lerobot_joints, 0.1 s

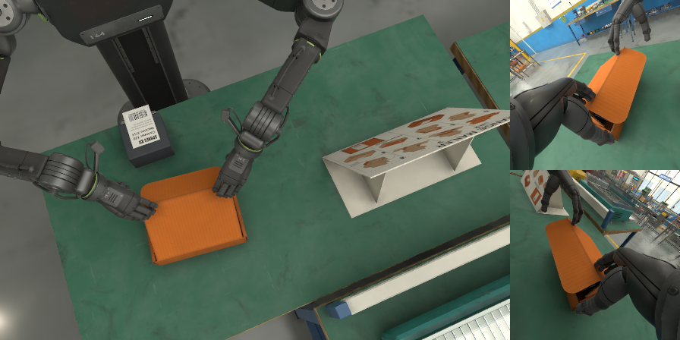R joints 40 50 -45 116 63 -64 25, 480 -125 967, -13 23 -96, 85 52 1, 73, tips 12 -3 104, 17 83 106, 4 82 105, -11 82 102, -23 80 90. L joints 75 47 -87 102 89 -45 8, 510 82 966, -19 -19 -96, -68 73 -1, 72, tips 13 3 104, 16 -82 105, 3 -82 105, -11 -82 103, -23 -81 89. Torso joints 762. Base. Camera 809 28 1927, -28 13 -95, 41 91 0
{"right_j1.pos": 40.1, "right_j2.pos": 49.7, "right_j3.pos": -45.3, "right_j4.pos": 116.5, "right_j5.pos": 63.5, "right_j6.pos": -64.5, "right_j7.pos": 24.7, "right_grip.pos": 90, "right_thumb_x.pos": 12.3, "right_thumb_y.pos": -3.0, "right_thumb_z.pos": 104.2, "right_index_x.pos": 17.0, "right_index_y.pos": 82.7, "right_index_z.pos": 105.8, "right_middle_x.pos": 3.6, "right_middle_y.pos": 81.6, "right_middle_z.pos": 105.1, "right_ring_x.pos": -10.6, "right_ring_y.pos": 81.7, "right_ring_z.pos": 102.2, "right_little_x.pos": -23.0, "right_little_y.pos": 80.4, "right_little_z.pos": 89.6, "left_j1.pos": 75.3, "left_j2.pos": 46.9, "left_j3.pos": -86.7, "left_j4.pos": 101.7, "left_j5.pos": 88.6, "left_j6.pos": -45.4, "left_j7.pos": 8.4, "left_grip.pos": 90, "left_thumb_x.pos": 12.6, "left_thumb_y.pos": 3.0, "left_thumb_z.pos": 104.2, "left_index_x.pos": 16.2, "left_index_y.pos": -82.3, "left_index_z.pos": 104.7, "left_middle_x.pos": 3.1, "left_middle_y.pos": -81.8, "left_middle_z.pos": 105.2, "left_ring_x.pos": -10.7, "left_ring_y.pos": -81.7, "left_ring_z.pos": 102.6, "left_little_x.pos": -23.1, "left_little_y.pos": -80.9, "left_little_z.pos": 89.4, "t1.pos": 762.4, "forward.pos": 0.0, "left.pos": 0.0, "turn_left.pos": 0.0}

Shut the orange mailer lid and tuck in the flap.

{"right_j1.pos": 42.6, "right_j2.pos": 48.1, "right_j3.pos": -46.7, "right_j4.pos": 115.2, "right_j5.pos": 63.6, "right_j6.pos": -69.6, "right_j7.pos": 26.8, "right_grip.pos": 90, "right_thumb_x.pos": 12.4, "right_thumb_y.pos": -2.4, "right_thumb_z.pos": 104.2, "right_index_x.pos": 17.2, "right_index_y.pos": 81.8, "right_index_z.pos": 105.9, "right_middle_x.pos": 3.7, "right_middle_y.pos": 81.8, "right_middle_z.pos": 105.1, "right_ring_x.pos": -10.6, "right_ring_y.pos": 82.2, "right_ring_z.pos": 102.2, "right_little_x.pos": -23.4, "right_little_y.pos": 82.8, "right_little_z.pos": 88.5, "left_j1.pos": 77.1, "left_j2.pos": 45.2, "left_j3.pos": -87.8, "left_j4.pos": 100.9, "left_j5.pos": 87.6, "left_j6.pos": -49.4, "left_j7.pos": 12.1, "left_grip.pos": 90, "left_thumb_x.pos": 12.7, "left_thumb_y.pos": 2.7, "left_thumb_z.pos": 104.2, "left_index_x.pos": 16.4, "left_index_y.pos": -82.7, "left_index_z.pos": 105.1, "left_middle_x.pos": 3.2, "left_middle_y.pos": -81.7, "left_middle_z.pos": 105.2, "left_ring_x.pos": -10.6, "left_ring_y.pos": -81.1, "left_ring_z.pos": 102.5, "left_little_x.pos": -23.5, "left_little_y.pos": -82.2, "left_little_z.pos": 88.9, "t1.pos": 762.4, "forward.pos": 0.0, "left.pos": 0.0, "turn_left.pos": 0.0}
